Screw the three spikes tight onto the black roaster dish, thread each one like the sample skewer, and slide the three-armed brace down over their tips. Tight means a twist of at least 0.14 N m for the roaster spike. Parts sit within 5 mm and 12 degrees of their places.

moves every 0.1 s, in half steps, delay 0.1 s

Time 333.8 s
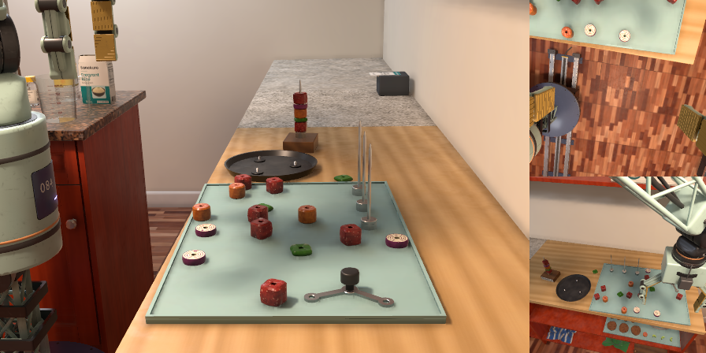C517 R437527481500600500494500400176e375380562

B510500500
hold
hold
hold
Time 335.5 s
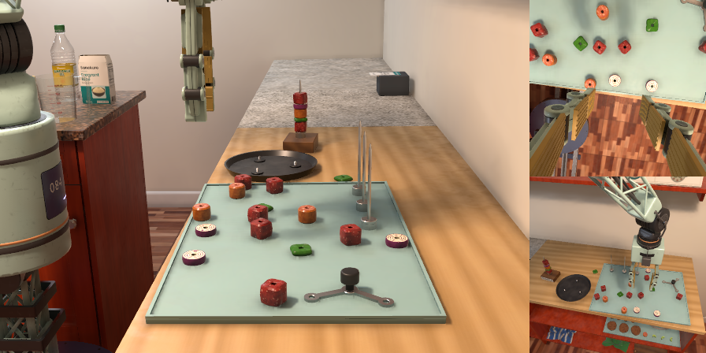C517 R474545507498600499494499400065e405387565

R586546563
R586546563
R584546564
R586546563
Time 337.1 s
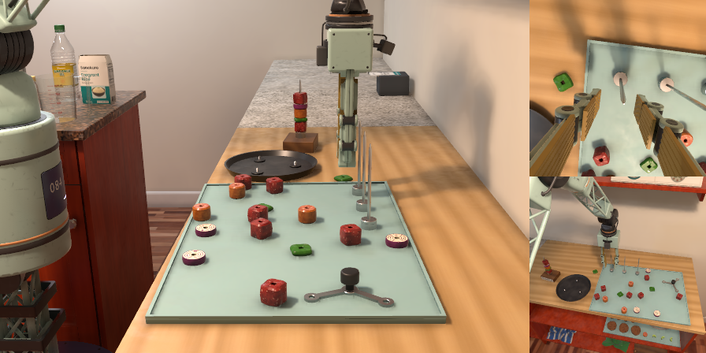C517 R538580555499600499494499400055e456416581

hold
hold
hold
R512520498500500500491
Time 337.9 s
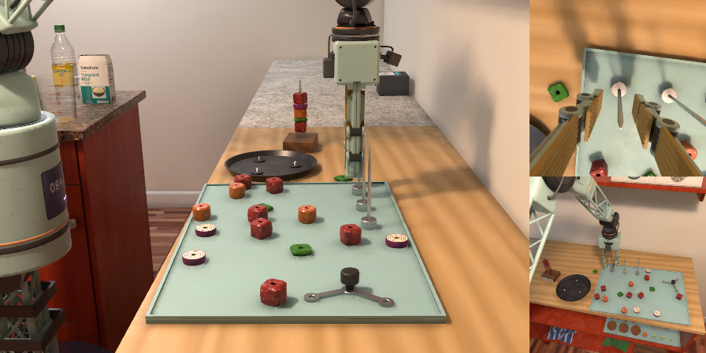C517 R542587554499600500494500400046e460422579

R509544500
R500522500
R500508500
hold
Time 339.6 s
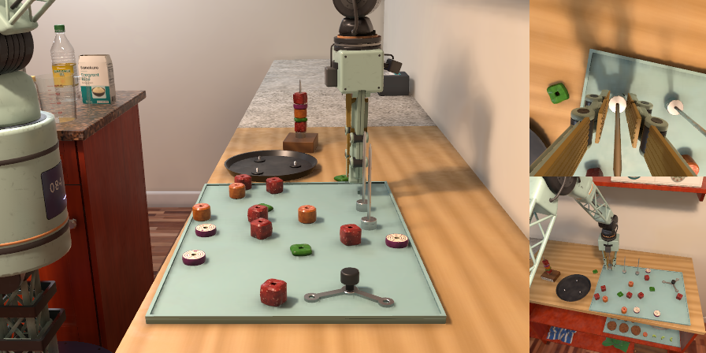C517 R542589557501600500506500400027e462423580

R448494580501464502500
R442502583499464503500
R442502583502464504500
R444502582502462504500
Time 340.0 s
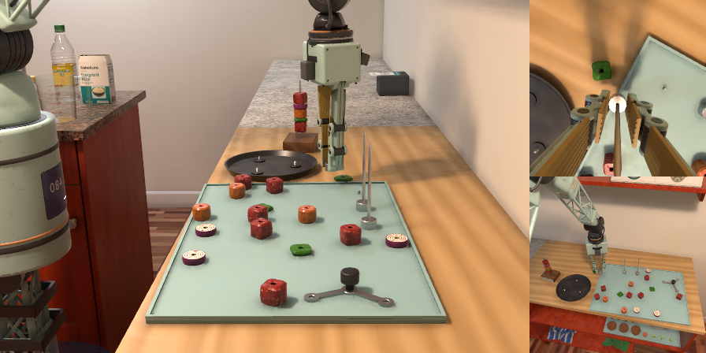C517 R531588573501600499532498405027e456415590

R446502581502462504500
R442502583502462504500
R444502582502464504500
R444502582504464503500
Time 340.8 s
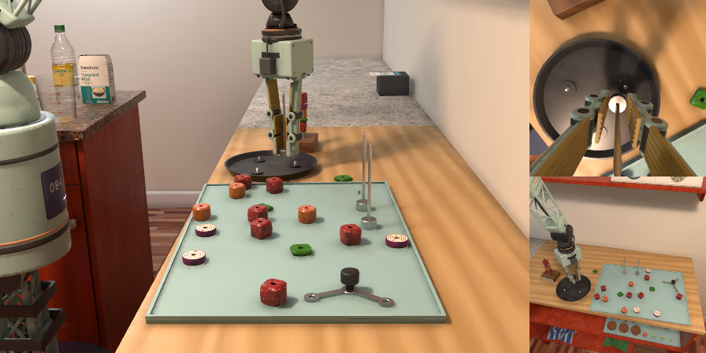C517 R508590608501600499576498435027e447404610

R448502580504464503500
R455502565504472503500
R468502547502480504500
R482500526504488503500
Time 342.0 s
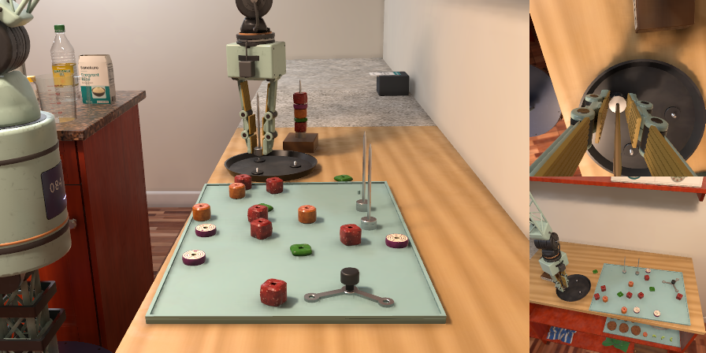C517 R494592621500600501591500458027e443401619

R500516500
hold
R500502500
hold
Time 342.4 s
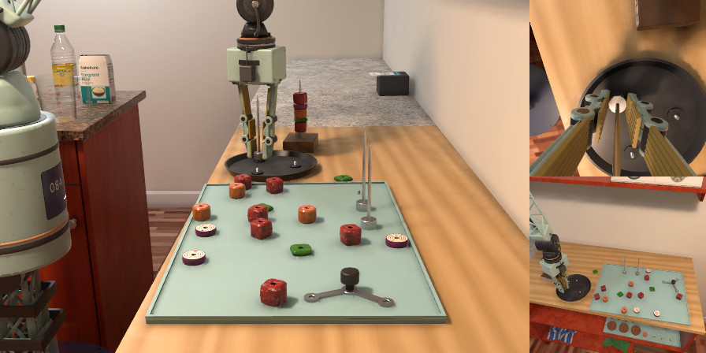C517 R494595621500600500591500458027e446402619

R500502500
R500502500500506500500
R500502500500534500500
R500502500500566500500
R500502500500582500500
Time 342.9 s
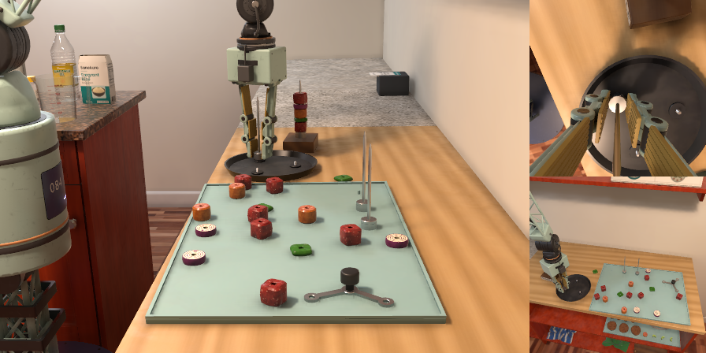C517 R494595621500600500583500444027e446402619

R500502500500586500500
R500502500498586501500
R500502500498586501500
R500502500500586500500
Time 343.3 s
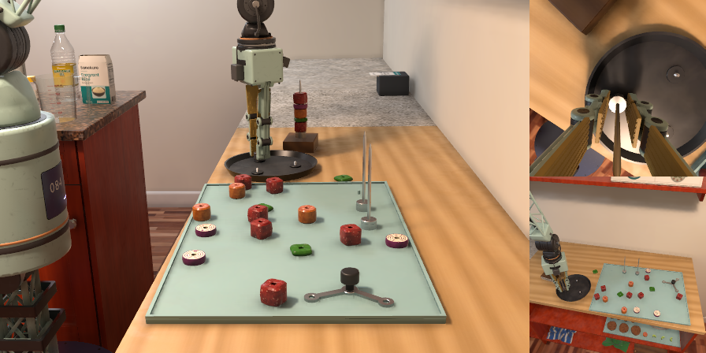C517 R494595621499600500534500406027e446402619

R499502498501586497500
R499502498499586498500
R500502500500586500500
R500502500501584502500
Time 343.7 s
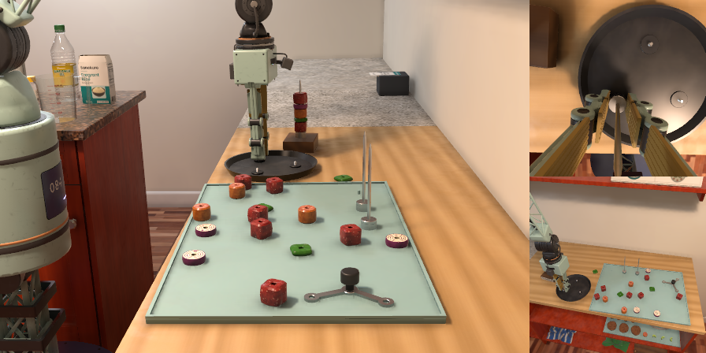C517 R494595621501600500473500404027e445402619

R499502498501584502500
R499502498500586500500
R499502498500586500500
R500502500500584500500
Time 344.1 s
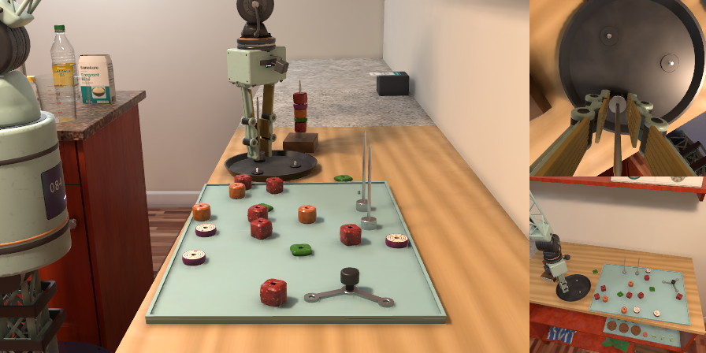C517 R494595621500600500421500438027e446402619

R500502500500584500500
R500502500500586500500
R498502501500586500500
R498502501500584500500
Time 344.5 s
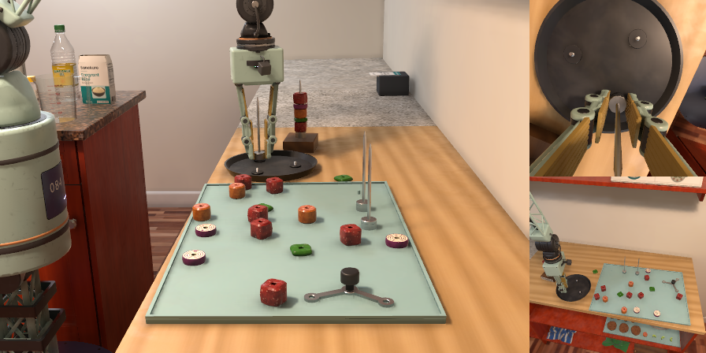C517 R493595620500600500400500496027e446402619

R498502501500586500500
R498502501500586500500
R498502501502584499500
R498502501502584499500
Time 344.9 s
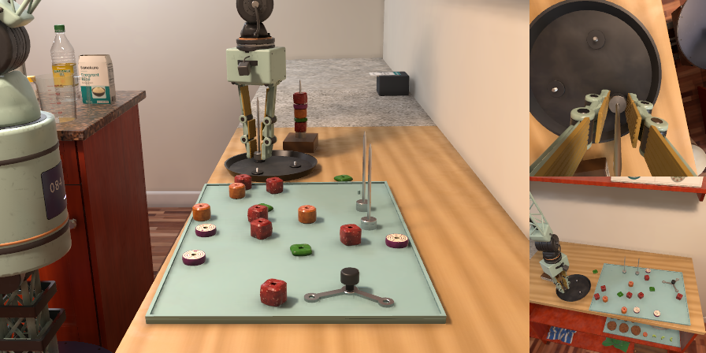C517 R493595620500600500416500555027e446402619

R500502500498586501500
R500502500498584501500
R498502501500578500510
R500502500502550499500
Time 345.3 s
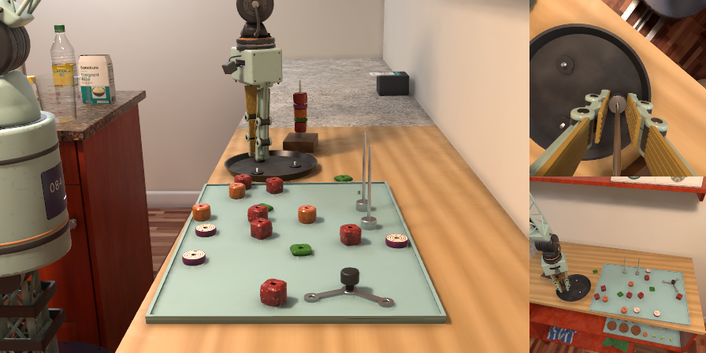C517 R493595621500600499464500593027e446402619

R500502500
R500502500500502500500
R500500500500494500500
R500500500500466500500
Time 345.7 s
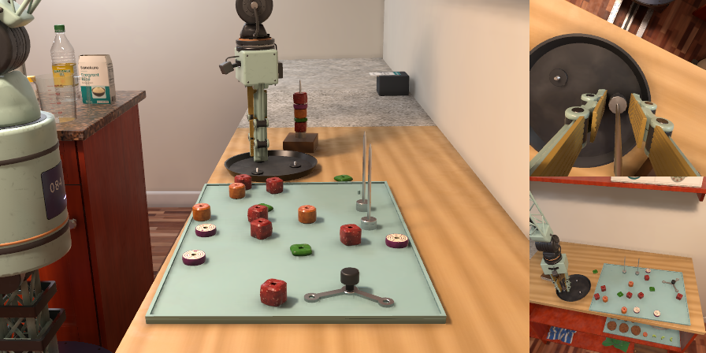C517 R493595621500600500478500598037e446403619

R500498500500434500500
R501498502500418500500
R500500500500416500500
R500502500500416500500
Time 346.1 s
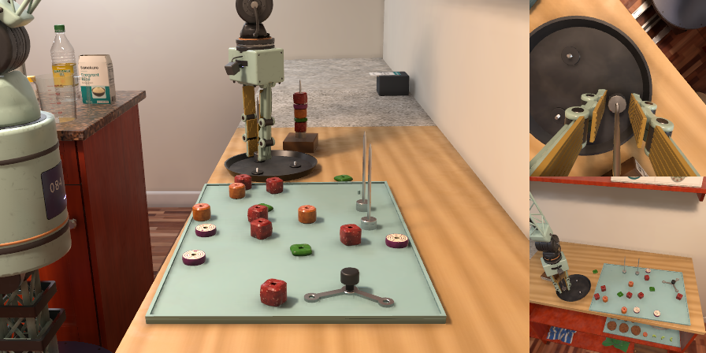C517 R493595621500600500437500577037e446402619

R500500500500416500500
R500498500500416500500
R500500500500416500500
R500500500500418500500
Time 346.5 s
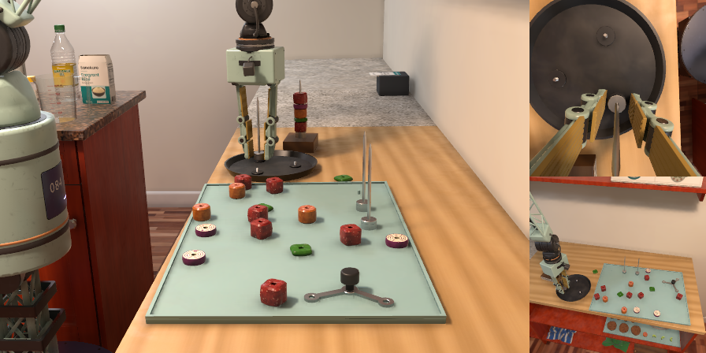C517 R493595621500600500404500526037e446402619

R500500500500418500500
R500500500500416500500
R500500500500416500500
R500500500500418500500
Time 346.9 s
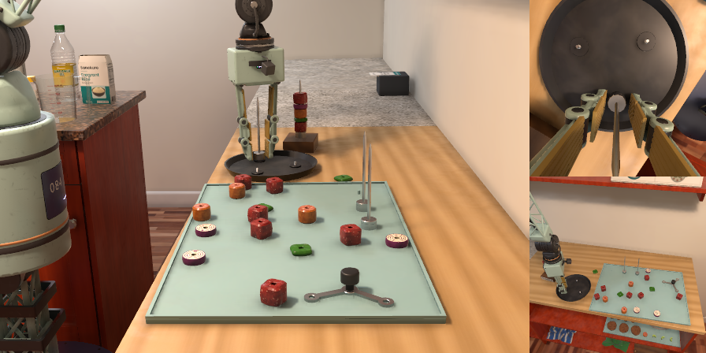C517 R493595621500600500406500466037e446402619

R500500500500418500500
R500500500500416500500
R500500500501416502500
R500500500500418500500
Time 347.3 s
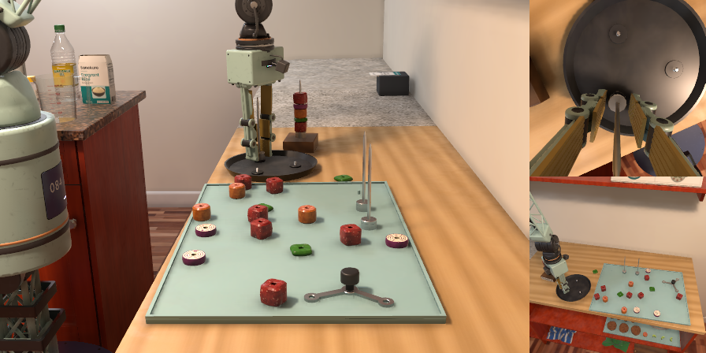C517 R493595621500600500443500418037e446402619

R502500499500418500500
R500500500500416500500
R500500500500416500500
R501500502500416500500
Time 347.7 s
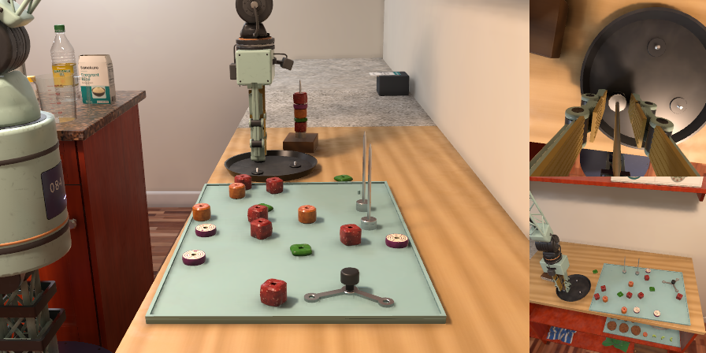C517 R493595621500600500500500400037e446402619

R500500500500418500500
R500500500500418500500
R500500500500416500500
R500500500500416500500
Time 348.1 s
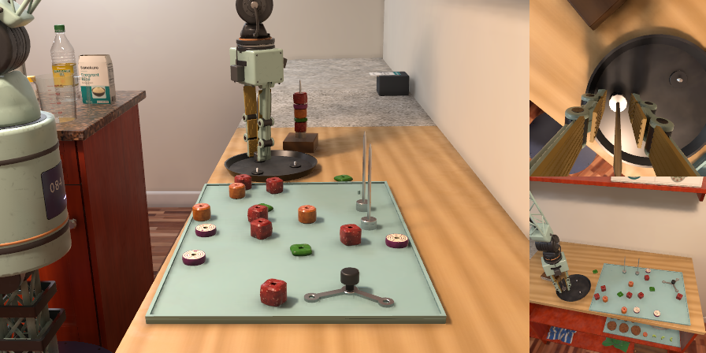C517 R493595621500600500557500418037e446403619

R500500500500418500500
R500500500500418500500
R500500500500416500500
R500500500500416500500
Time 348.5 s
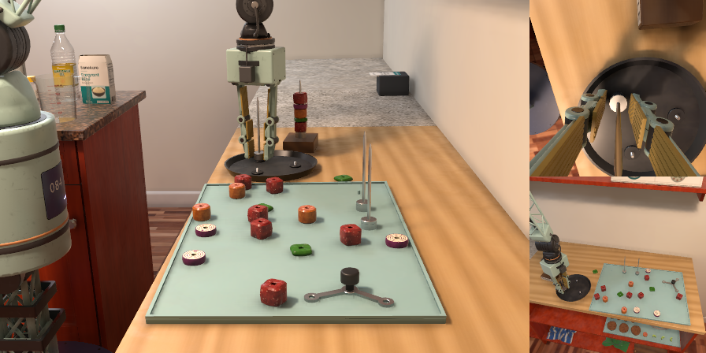C517 R493595621500600500594500466037e446403619

R500500500500418500500
R500500500500418500500
R502500499500416500500
R502500499500416500500
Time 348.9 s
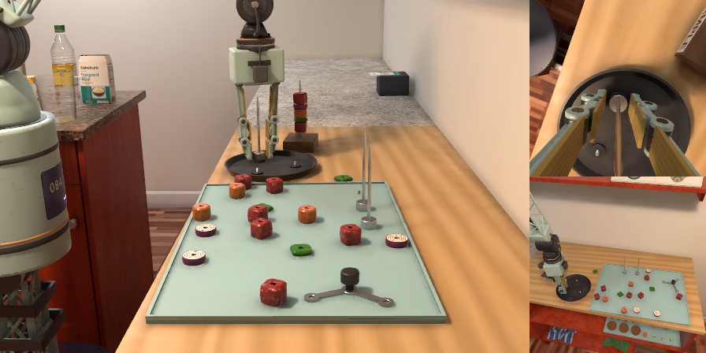C517 R493595621500600500596500527037e446403619

R500500500500418500500
R500500500500418500500
R500500500500416500500
R500500500500438500500
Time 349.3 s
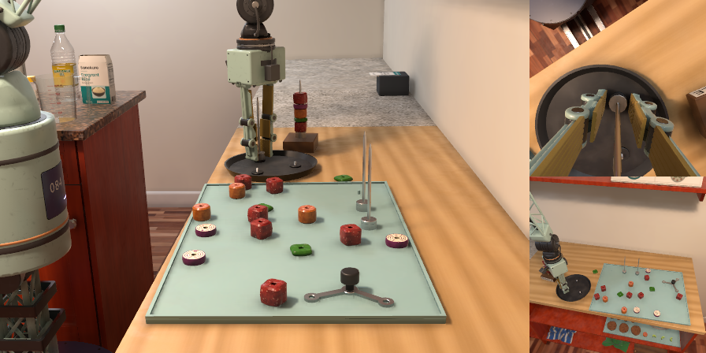C517 R493595621500600500564500577037e446403619

R500500500500472500500
hold
R500500500500500500463
hold
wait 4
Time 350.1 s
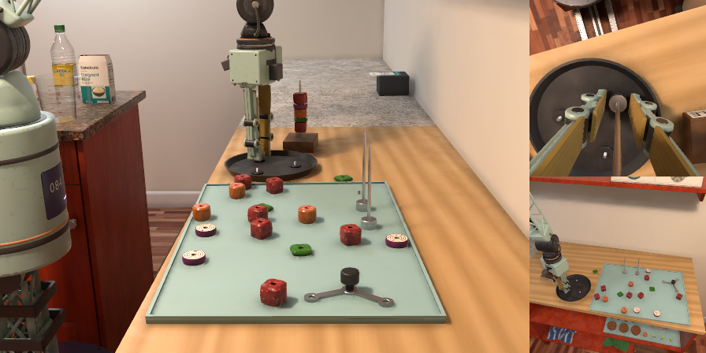C517 R493595621500600500546501589037e446403619

hold
hold
hold
hold
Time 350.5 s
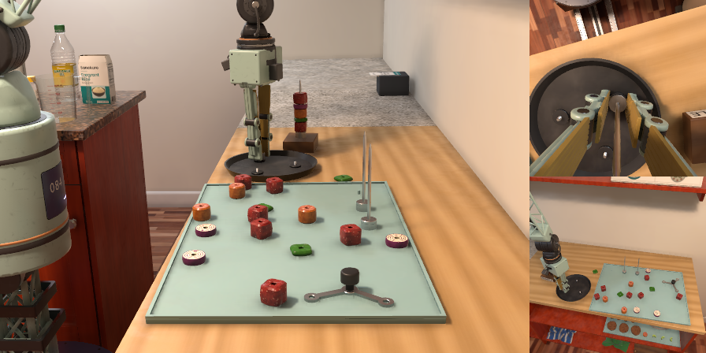C517 R493595621500600500546501589027e446403620

R500500500500534500500
R500500500500568500500
R500500500500584500500
R500500500500584500500
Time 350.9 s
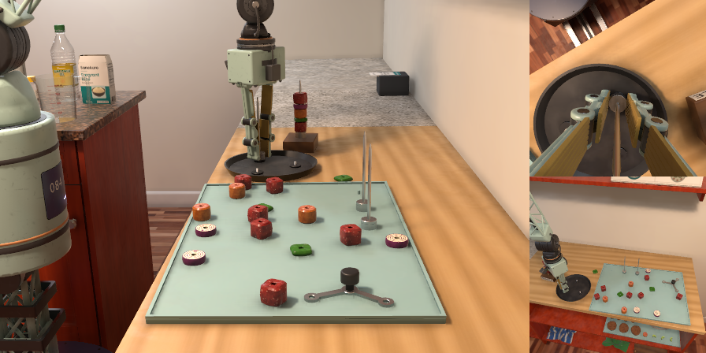C517 R493595621500600500572501570027e446403619

R500500500500584500500
R500500500500582500500
R500500500500582500500
R500500500500584500500
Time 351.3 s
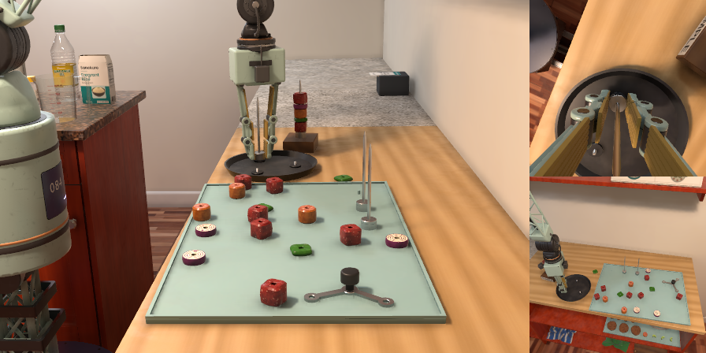C517 R493595621499600500599501516027e446403619

R500500500499584498500
R500500500499584498500
R500500500500582500500
R500500500502584499500
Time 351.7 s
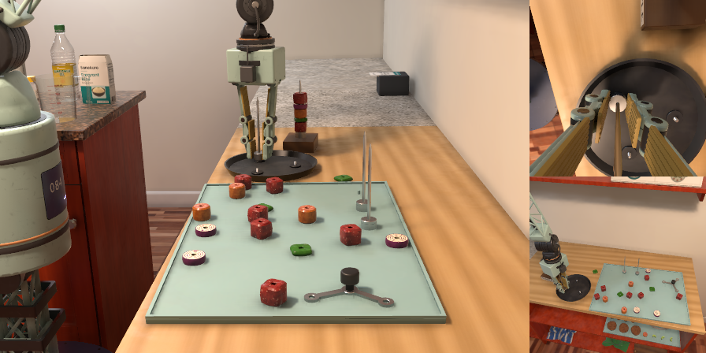C517 R493595621500600499590500456027e446403620

R500500500500584500500
R500500500498584501500
R500500500498582501500
R500500500501582497500
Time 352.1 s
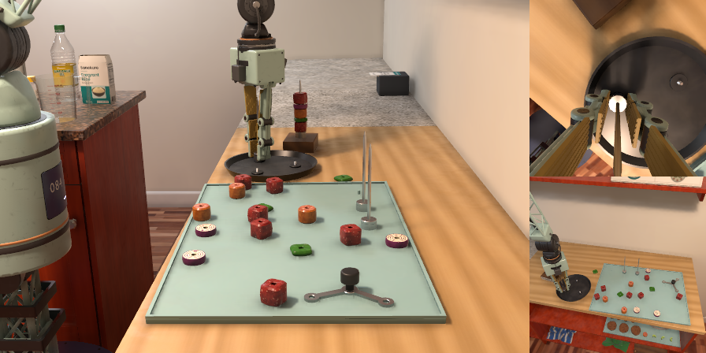C517 R493595621499600499548500412027e446403620

R500500500501584497500
R500500500500584500500
R500500500499584503500
R500500500500584500500
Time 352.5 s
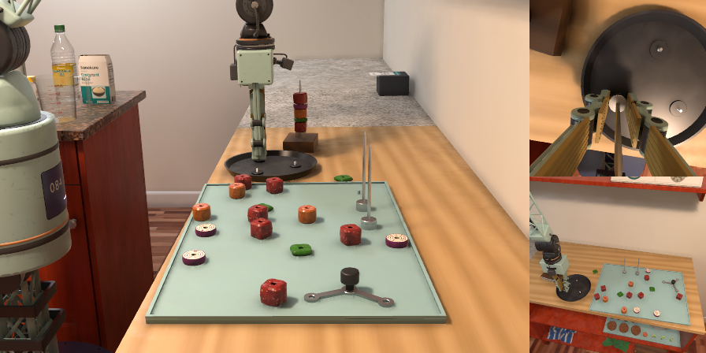C517 R493595621500600500489500401027e446403619

R500500500499582498500
R500500500500582500500
R500500500501584502500
R500500500500584500500
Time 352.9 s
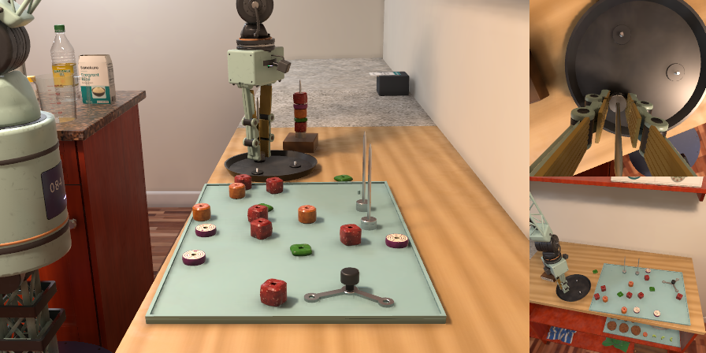C517 R493595621499600500434500425027e446403619

R500500500499584498500
R500500500499584498500
R500500500503584501500
R500500500502584499500
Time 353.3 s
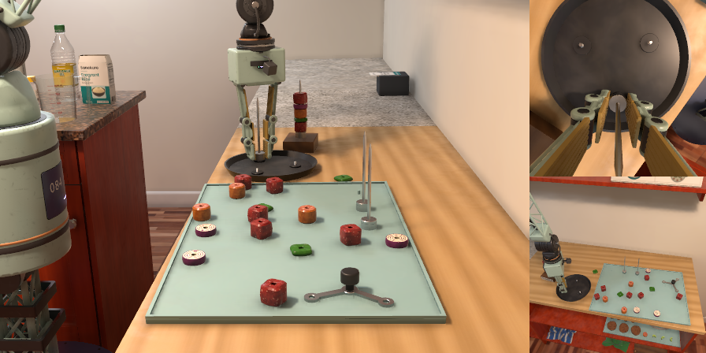C517 R493595621500600500403500477027e446403620

R500500500500584500500
R500500500498582501500
R500500500500582500500
R500500500502584499500
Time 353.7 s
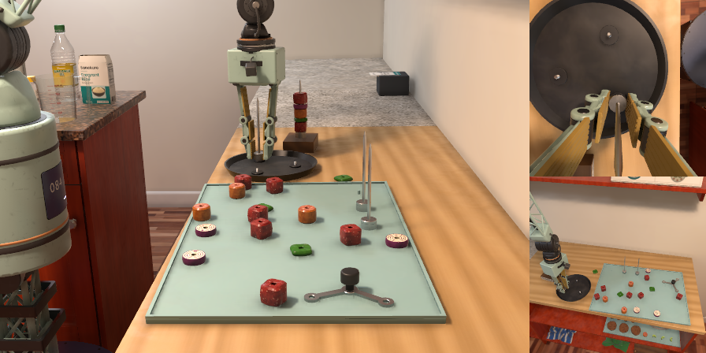C517 R493595621500600500407500537027e446403620

R500500500500584500500
R500500500498584501500
R501500502498582501500
R500500500502582499510
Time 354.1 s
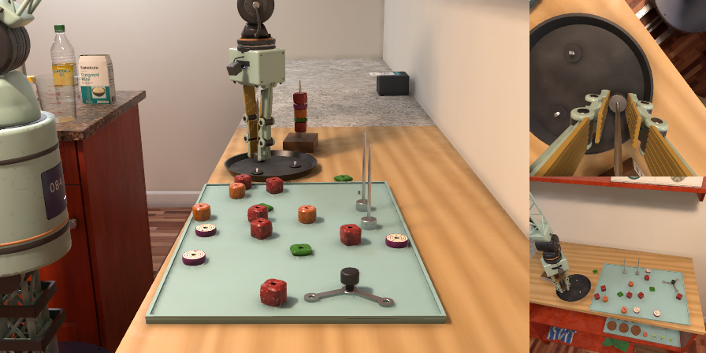C517 R493595621499600499446500584027e446403619

R500500500501562497500
R500500500499530498500
hold
hold
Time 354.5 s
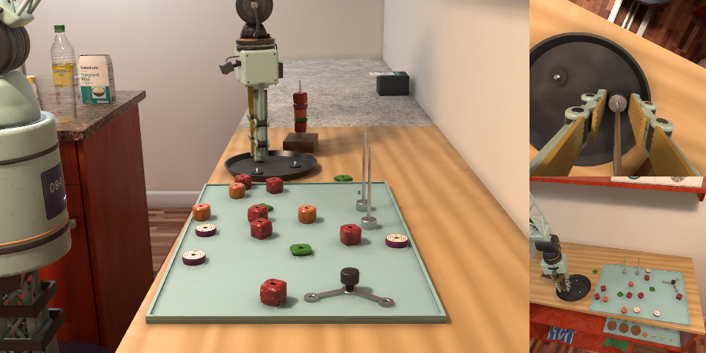C517 R493595621500600500479500598037e446403619

R500500500500478500500
R500500500500446500500
R500500500500422500500
R500500500501416502500
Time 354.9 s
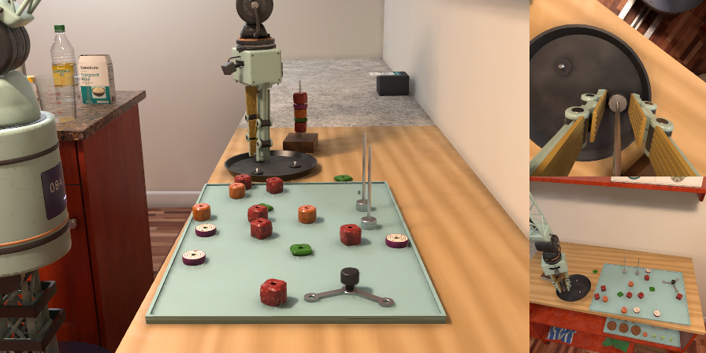C517 R493595621500600500455500589037e446403619

R500500500501416502500
R500500500500416500500
R500500500500416500500
R500500500500416500500
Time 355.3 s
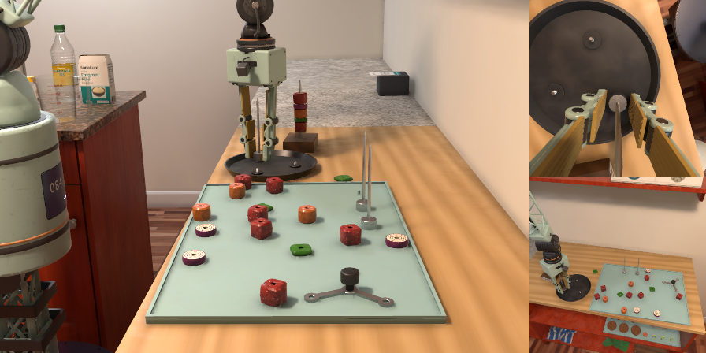C517 R493595621500600500411500546037e446403619

R500500500500416500500
R500500500500418500500
R500500500500418500500
R500500500500416500500
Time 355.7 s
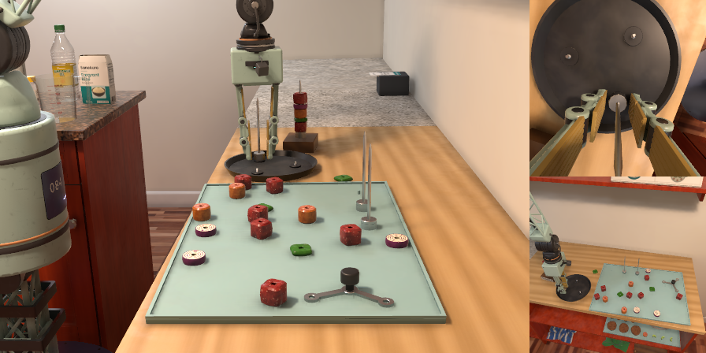C517 R493595621500600500401500487037e446403619

R500500500500416500500
R500500500500418500500
R500500500500418500500
R500500500500416500500
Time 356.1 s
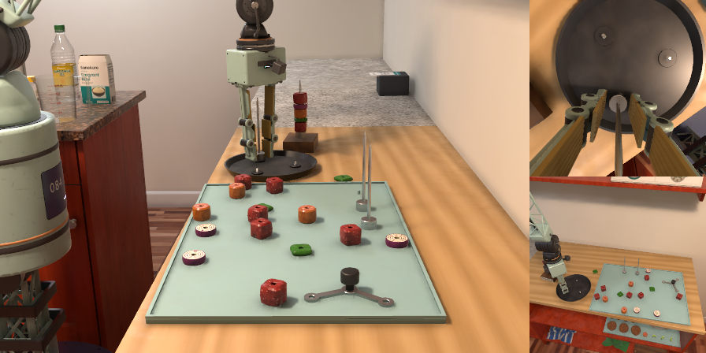C517 R493595621500600500426500433037e446403619

R500500500500416500500
R500500500501418502500
R500500500501418502500
R500500500500416500500
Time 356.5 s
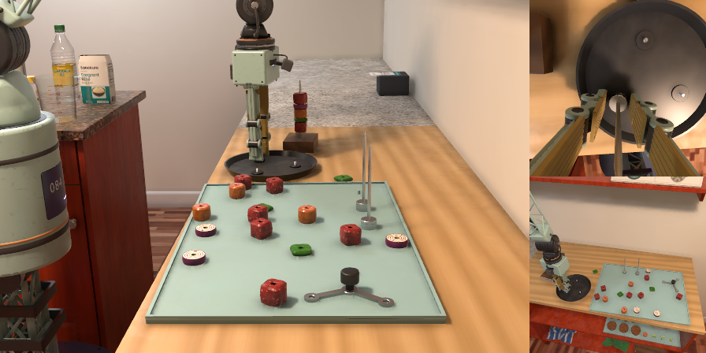C517 R493595621500600500478500402037e446403619

R500500500500416500500
R500498500500416500500
R500500500500418500500
R500500500500418500500
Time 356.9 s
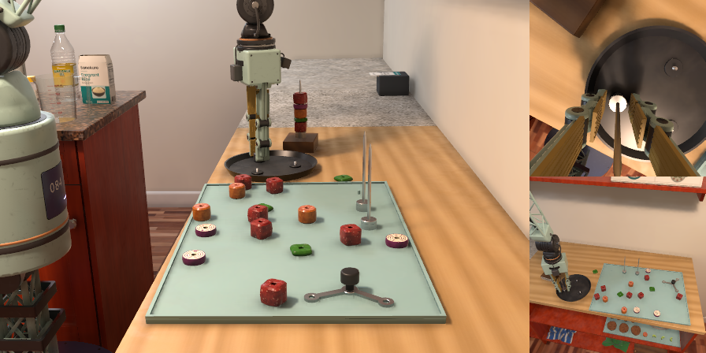C517 R493595621500600500539500408037e446403619

R500500500500416500500
R500500500500416500500
R500500500500418500500
R500500500500418500500
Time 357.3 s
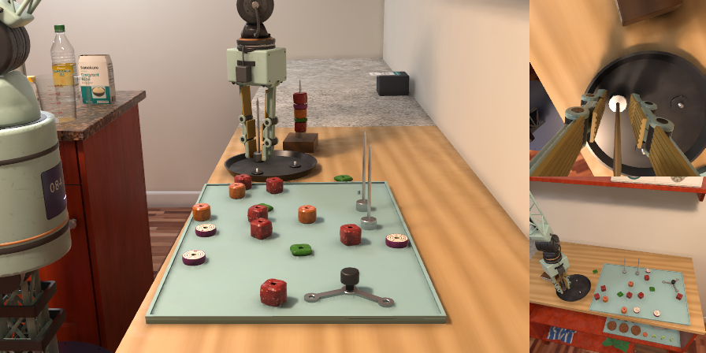C517 R493595621500600500585500447037e446403619

R500500500500416500500
R500500500500416500500
R500500500500416500500
R500500500500418500500
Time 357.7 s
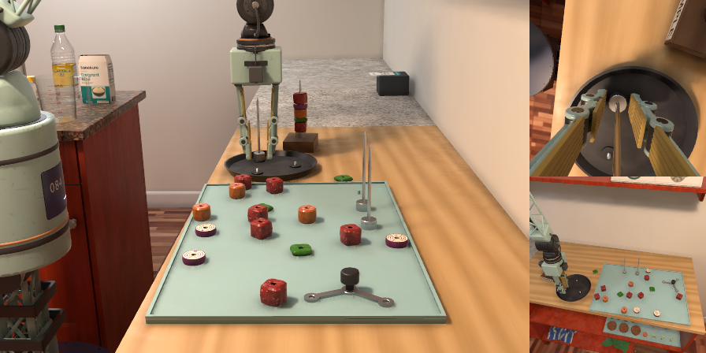C517 R493595621500600500600500506037e446403619

R500500500500418500500
R500500500500418500500
R500500500500416500500
R500500500500416500500
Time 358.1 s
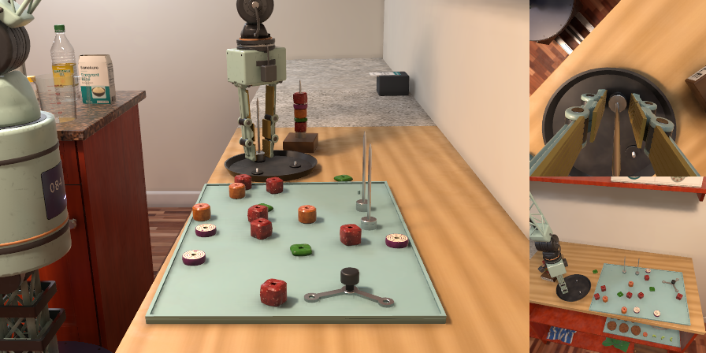C517 R493595621500600500579500562037e446403620

R500500500500426500500
R500500500500458500500
hold
hold
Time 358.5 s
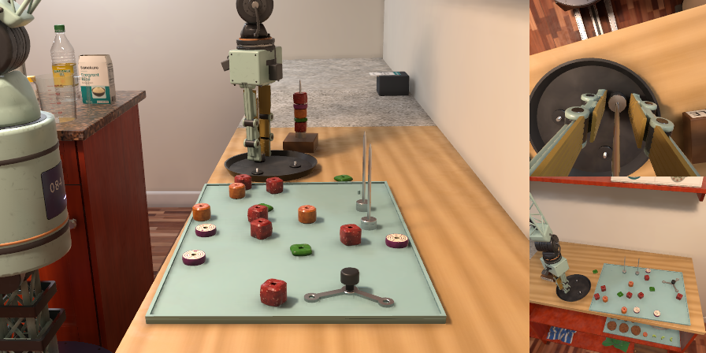C517 R493595621500600499546500589037e446403620

R500500500500500500463
hold
hold
hold
